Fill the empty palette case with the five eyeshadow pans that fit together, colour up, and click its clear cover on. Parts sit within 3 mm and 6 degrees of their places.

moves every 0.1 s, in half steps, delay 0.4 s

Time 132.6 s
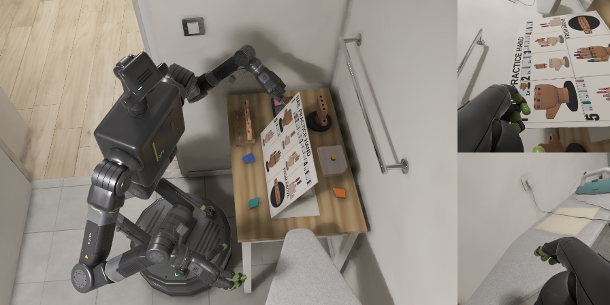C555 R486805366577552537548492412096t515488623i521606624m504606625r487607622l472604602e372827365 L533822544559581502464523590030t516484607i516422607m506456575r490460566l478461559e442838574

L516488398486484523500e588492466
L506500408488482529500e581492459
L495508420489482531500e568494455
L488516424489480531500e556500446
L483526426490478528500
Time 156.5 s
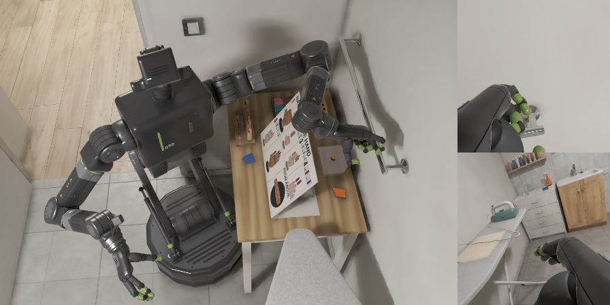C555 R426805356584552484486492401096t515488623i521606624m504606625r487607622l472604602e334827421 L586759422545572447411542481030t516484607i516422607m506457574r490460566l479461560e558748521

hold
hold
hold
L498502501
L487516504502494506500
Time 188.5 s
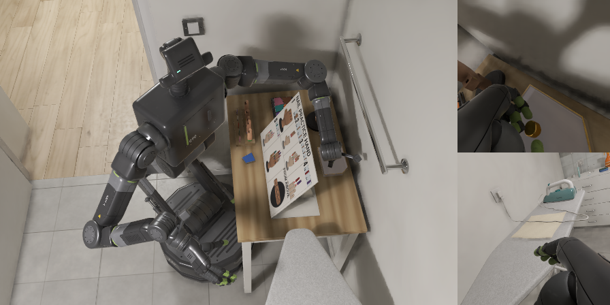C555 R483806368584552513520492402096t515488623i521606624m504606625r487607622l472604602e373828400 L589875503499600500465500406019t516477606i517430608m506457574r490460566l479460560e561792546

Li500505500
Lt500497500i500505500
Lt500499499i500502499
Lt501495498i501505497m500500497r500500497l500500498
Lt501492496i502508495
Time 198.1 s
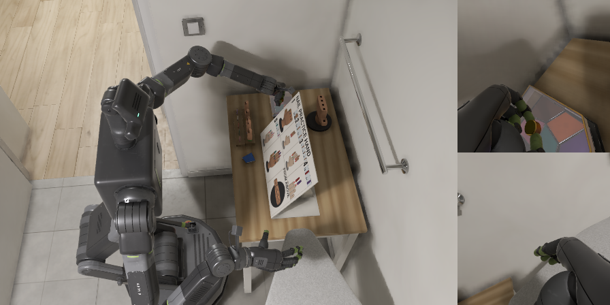C555 R524806382549552570584492446096t515488623i521606624m504606625r487607622l472604602e424827326 L539867580511599494462499407006t518469606i518439608m506455563r489457556l478458551e451787563

L499508498
L499508498
L501504497
L504500494
L506498494
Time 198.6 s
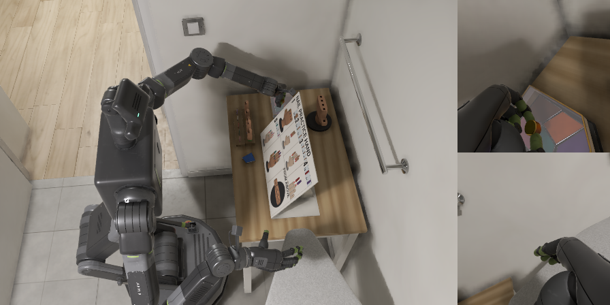C555 R524806382549552570584492446096t515488623i521606624m504606625r487607622l472604602e424827326 L540870580511599494462499408006t518469606i518439608m506455563r489457556l478458551e453788562

L506498494
L504500494503500501500
L504500494503500503500
L503502495504500505500
L503504495505500509500
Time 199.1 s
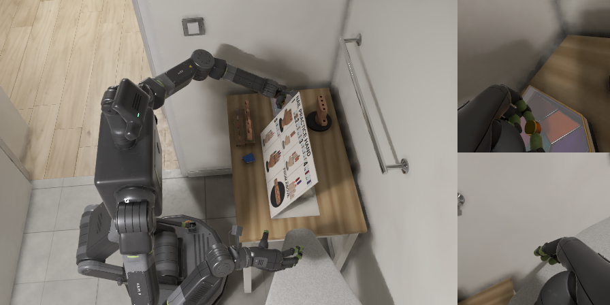C555 R524806382549552570584492446096t515488623i521606624m504606625r487607622l472604602e424827326 L541871579511599494462499408006t518469606i518439608m506455563r489457556l478458551e454789561

L503504495507500510500
L503504497507500510500
L501502497507500510500
L501504497505500509500
L500504500504500507500
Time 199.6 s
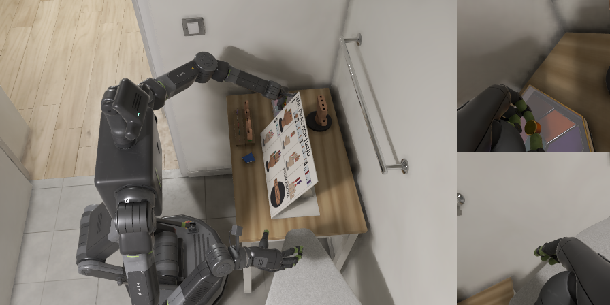C555 R524806382549552570584492446096t515488623i521606624m504606625r487607622l472604602e424827326 L542872578506600498462500407006t518469606i518439608m506455563r489457556l478458551e456790558

L499504503
L499506503
L499510503
L499512503
L499514503
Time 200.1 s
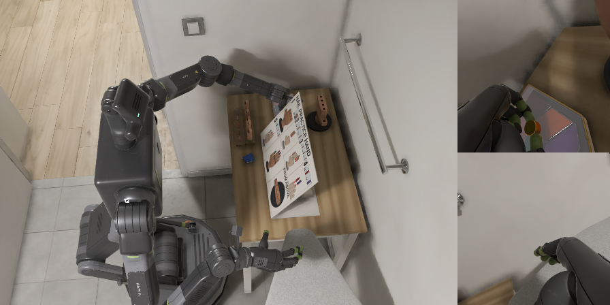C555 R524806382549552570584492446096t515488623i521606624m504606625r487607622l472604602e424827326 L542873578499600503462502408006t518469607i518439608m506455563r489457556l478458551e461792554

hold
hold
L498508501
L496502501
L499498503
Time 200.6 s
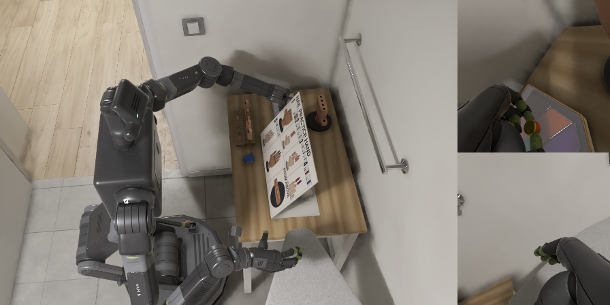C555 R524805381549552570584492446096t515488623i521606624m504606625r487607622l472604602e424827326 L542873578499600503462503408006t518469606i518440607m506455563r489457556l478458551e461792553

L499496503
hold
hold
L498498501
hold
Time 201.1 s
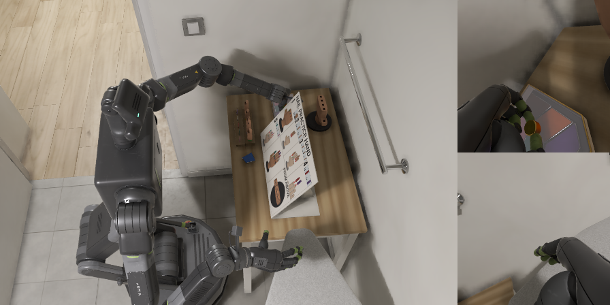C555 R524806382549552570584492446096t515488623i521606624m504606625r487607622l472604602e424827326 L542873578499600503462502408006t518469606i518439608m506455563r489457556l478458551e461792554

hold
hold
hold
L497496499
L497494499
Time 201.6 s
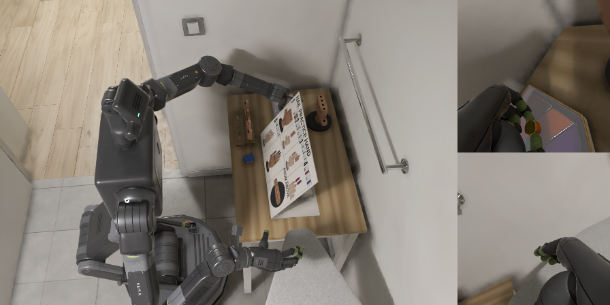C555 R524806382549552570584492446096t515488623i521606624m504606625r487607622l472604602e424827326 L542873578498600503462502408006t518469607i518439608m506455563r489457556l478458551e461792554

hold
hold
hold
L499488498
L497480499
L494474502496500495500
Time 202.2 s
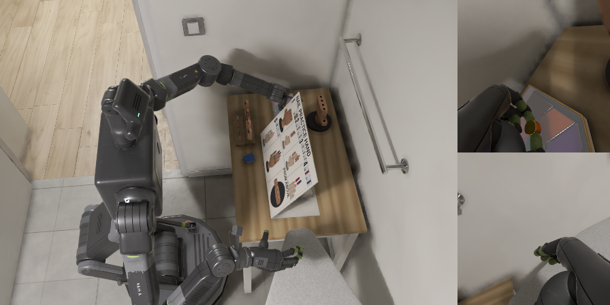C555 R524806382549552570584492446096t515488623i521606624m504606625r487607622l472604602e424827326 L542873578498600503462502408006t518469607i518439608m506455563r489457556l478458551e460791554

L492474507493500490500
L487476511488500483500
L486482509488500481500
L488490508491500486500
L496496501
Le503492501
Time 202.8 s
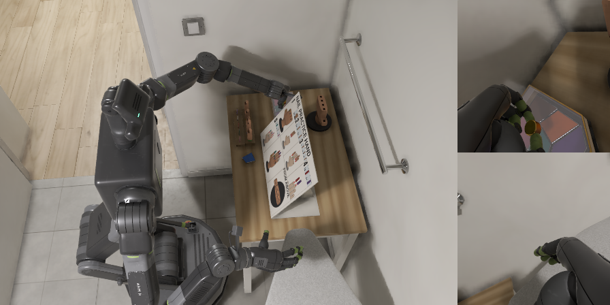C555 R524806382549552570584492446096t515488623i521606624m504606625r487607622l472604602e424827326 L541868578502600500462501408006t518469607i518439608m506455563r489457556l478458551e457789558

hold
hold
hold
hold
hold
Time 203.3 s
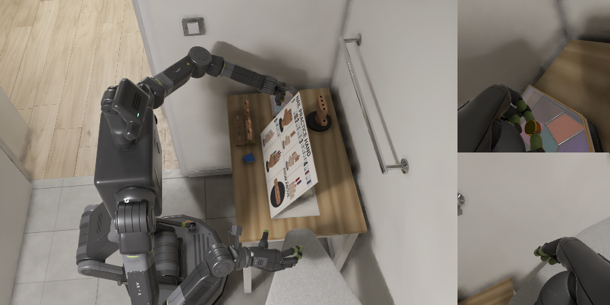C555 R524806382549552570584492446096t515488623i521606624m504606625r487607622l472604602e424827326 L540866579511599494462499408006t518469607i518439608m506455563r489457556l478458551e452787563

L498500501
hold
hold
hold
L500500500
L500504500
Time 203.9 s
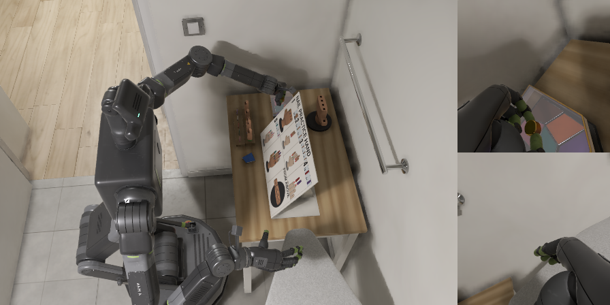C555 R524806382549552570584492446096t515488623i521606624m504606625r487607622l472604602e424827326 L540866580511599494462499408006t518469607i518439608m506455563r489457556l478458551e452787563

L499508498498500501500
L499510498
L500510500
L500508500
L499506498
L501504496
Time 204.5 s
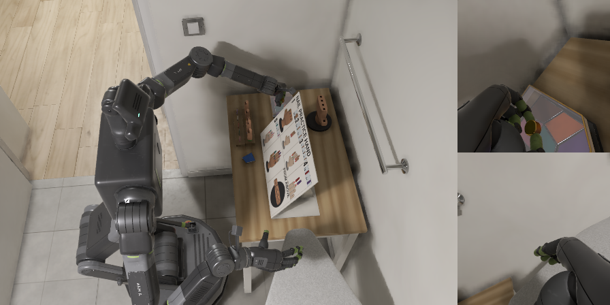C555 R524806382549552570584492446096t515488623i521606624m504606625r487607622l472604602e424827326 L540868580511599494462498408006t518469607i518439608m506455563r489457556l478458551e452788563

L503502495
L504500494
L506498494
L506498494501498502500t499492496i502512493
L504500494501498504500
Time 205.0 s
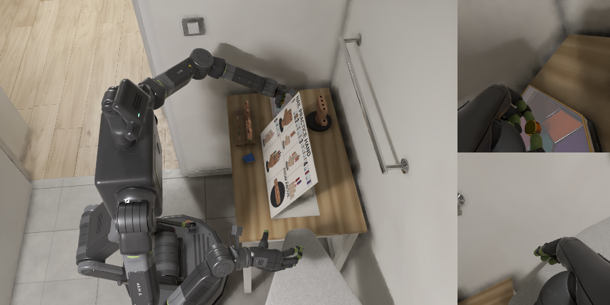C555 R524806382549552570584492446096t515488623i521606624m504606625r487607622l472604602e424827326 L540870579511599493462498408006t518469607i518439608m506455563r489457556l478458551e453789562

L503502497504500505500
L503504497507500508500
L503506497507500510500
L503504495507500510500
L499502498507500510500
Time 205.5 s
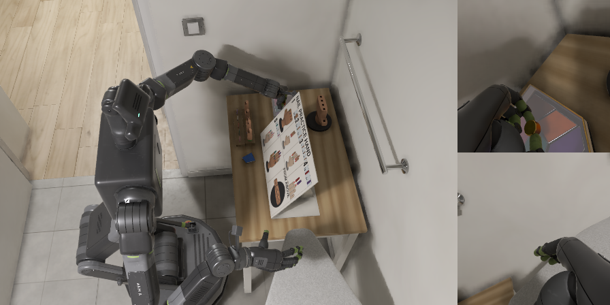C555 R524806382549552570584492446096t515488623i521606624m504606625r487607622l472604602e424827326 L541871578509599494463498407006t517469607i518439608m506455563r489457556l478458551e455790560

L502502499505500509500
L502504499505500509500
L500506500
L498506501
L496510501
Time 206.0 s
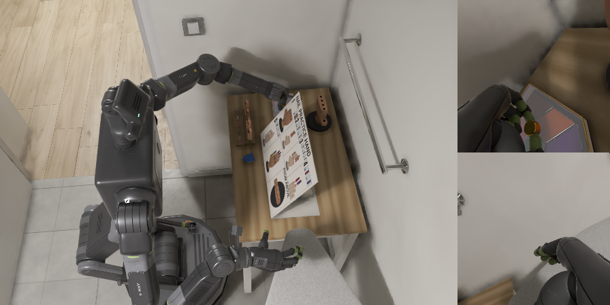C555 R524806382549552570584492446096t515488623i521606624m504606625r487607622l472604602e424827326 L542872578500600500463500407006t517469607i518439608m506455563r489457556l478458551e459791556

L496514501
L496516501
L498518501i502511496
hold
hold
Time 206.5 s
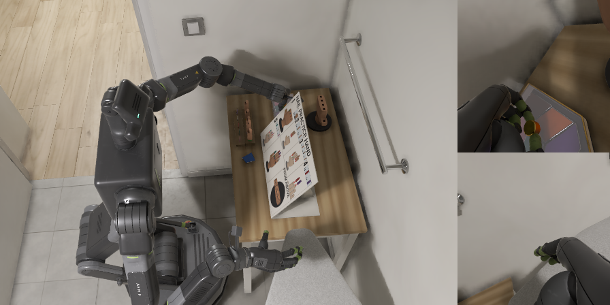C555 R524806381549552570584492446096t515488623i521606624m504606625r487607622l472604602e424827326 L542873578498600502463501407006t517469606i518439607m506455563r489457556l478458551e461792553

hold
L496508501
L496502501
L498498501
L498496501
L498496501
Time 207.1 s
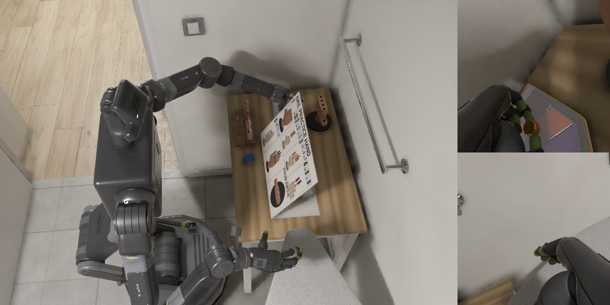C555 R524806381549552570584492446096t515488623i521606624m504606625r487607622l472604602e424827326 L542873578498600502463502407006t517469606i518439607m506455563r489457556l478458551e462792553

hold
hold
L498488501
L496480501499500498500
L495472504496500493500
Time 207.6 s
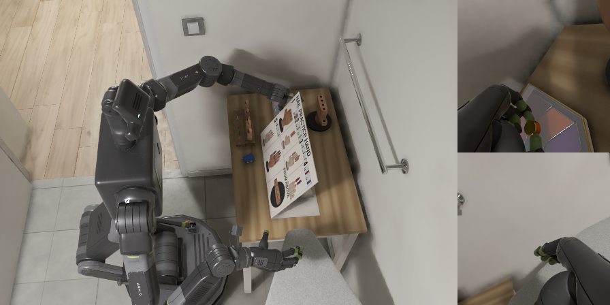C555 R524806382549552570584492446096t515488623i521606624m504606625r487607622l472604602e424827326 L542873578497600502463501407006t517469607i518439608m506455563r489457556l478458551e461792554

L490472507492502488500
L488476508488502483500
L486484509488500483500
L489490506492500488500
L494494502496500495500
hold
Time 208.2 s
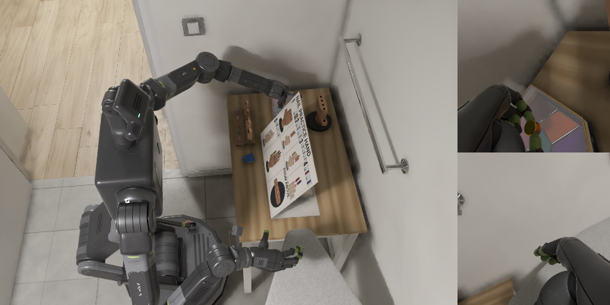C555 R525806382549552570584492447096t515488623i521606624m504606625r487607622l472604602e424827326 L541869579502600499462500407006t516469607i518439608m506455563r489457556l478458551e457789558

Lt501492496
hold
L500502500500498500500
L500506500500494500500e508498493
L499510498499492498500
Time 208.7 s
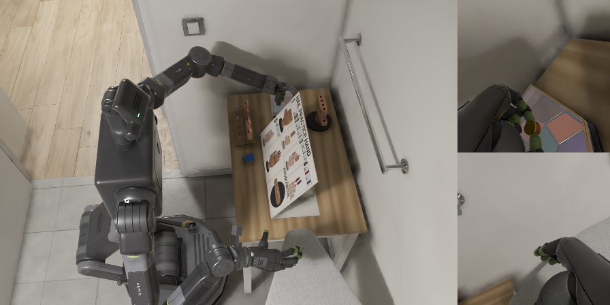C555 R524806382549552570584492446096t515488623i521606624m504606625r487607622l472604602e424827326 L539866579510599494462498407006t516469607i518439608m506455563r489457556l478458551e452788563

L499510498499494498500
L499510498
L500508500
L500506500
L501504497
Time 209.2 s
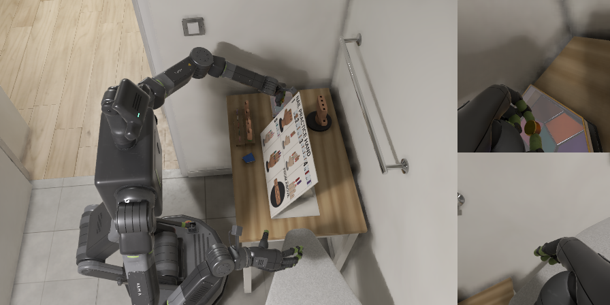C555 R524805382549552570584492446096t515488623i521606624m504606625r487607622l472604602e424827326 L540868580511599494466498406006t517469607i518439608m506455563r489457556l478458551e453788562

L504500494
L506500494
L506498494
L506500492501500502500
L504500494
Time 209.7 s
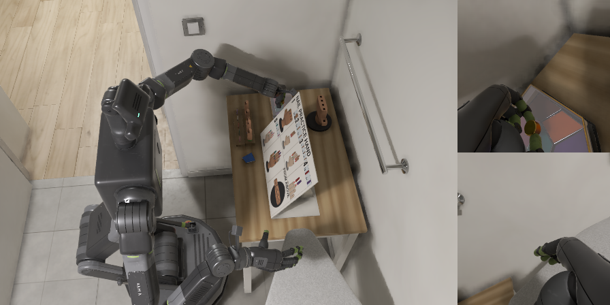C555 R524806382549552570584492446096t515488623i521606624m504606625r487607622l472604602e424827326 L540871579511599494466498406006t517469607i518439608m506455563r489457556l478458551e454789561

L503502497504500505500
L503504495505500509500t502492496i502511494
L503504495507500510500
L503504497507500510500
L503502497507500510500
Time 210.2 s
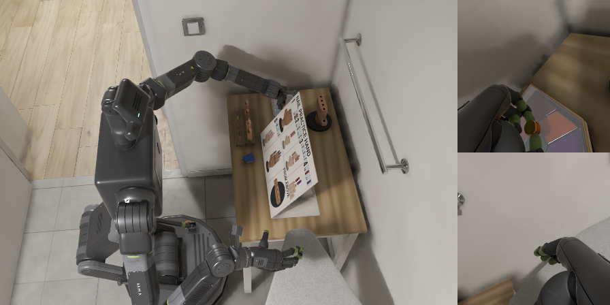C555 R524806382549552570584492446096t515488623i521606624m504606625r487607622l472604602e424827326 L541871578510599494466498406006t516469607i518439608m506455563r489457556l478458551e455790559

L501502497507500510500
L499500498505500509500
L499502498
L497506499
L497510499
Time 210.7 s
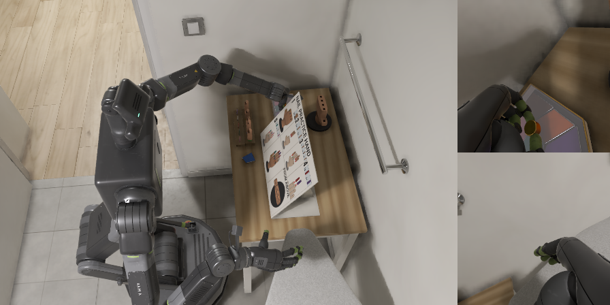C555 R524806382549552570584492446096t515488623i521606624m504606625r487607622l472604602e424827326 L542873578501600500466500406006t517469607i518439608m506455563r489457556l478458551e460791555

L497512499
L497514499
L497516499
L497516499
hold
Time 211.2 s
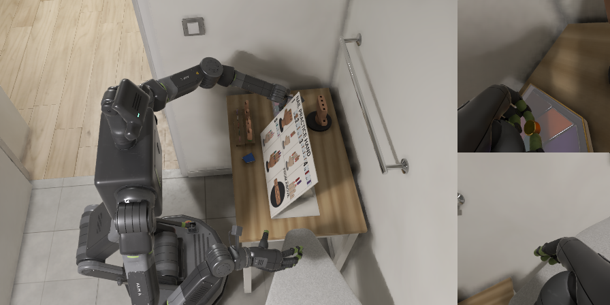C555 R524805382549552570584492446096t515488623i521606624m504606625r487607622l472604602e424827326 L542874578498600502467501406006t517469606i518439608m506455563r489457556l478458551e462792553

hold
L497504499
L497494499
L497492499
L499490498
L499490498
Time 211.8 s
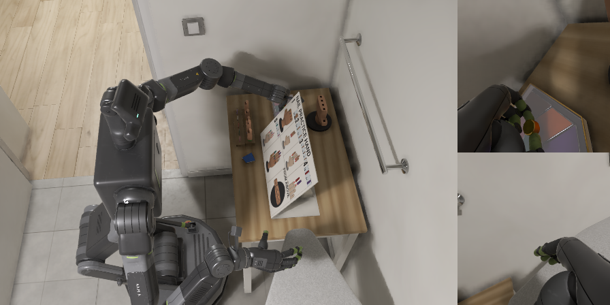C555 R524806381549552570584492446096t515488623i521606624m504606625r487607622l472604602e424827326 L542874578499600502467501406006t517468605i518439607m506455563r489457556l478458551e462793552

hold
hold
L498492501
hold
hold
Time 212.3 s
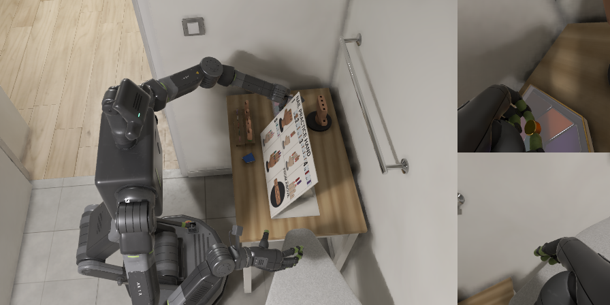C555 R525806382549552570584492446096t515488623i521606624m504606625r487607622l472604602e424827326 L542874578498600501466500406006t517469607i518439608m506455563r489457556l478458551e462792553

L498496501t501493497i502509496
L500500500t500498499i500503499
L499500498t500501500i500499500
Lt500501500
Lt500502500i500499499
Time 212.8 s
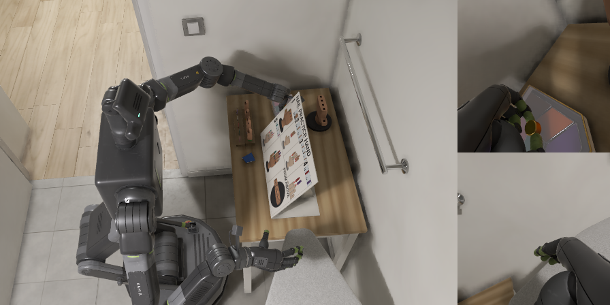C555 R525806382549552570584492446096t515488623i521606624m504606625r487607622l472604602e424827326 L542873578498600501467501406007t518469607i518439608m506455563r489457556l478458551e462792553

Lt500503499i500498499
Lt499506499i499494499m500500502r500501502l500501501
Lt499509500i499489499m500501506r501503503
Lt499506500i499492500m500500506r500502506l501501504
Lm500500506r500501504l502502505
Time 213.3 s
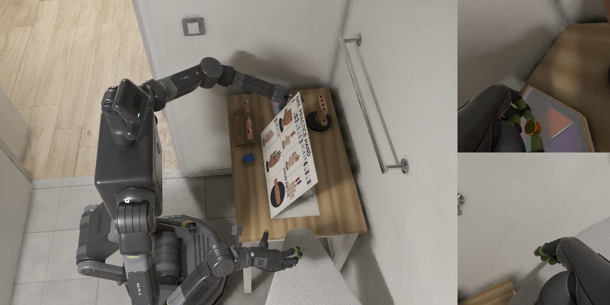C555 R524806382549552570584492446096t515488623i521606624m504606625r487607622l472604602e424827326 L542874578498600502467501406010t518471607i518437608m506455563r489457556l478458551e462792553

L498498501m500500506r500500503l501501506
L497486503i500501500r500500502
L497464509499500498500r500500502l500500504e491474518
L493442523499500490500m500500501r500500502l500500502
L486432542498498482500r500500502
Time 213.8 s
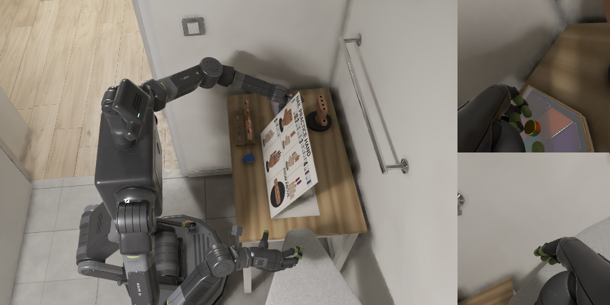C555 R524806382549552570584492446096t515488623i521606624m504606625r487607622l472604602e424827326 L542874578498600502467501406023t517479606i517427608m506456570r490460561l479461555e462792553

L477430541502500474500r500500502
L473430513509504468500r500500502l501500500
L472434484516504465500
L476436470521502466500
L479440461523500467500
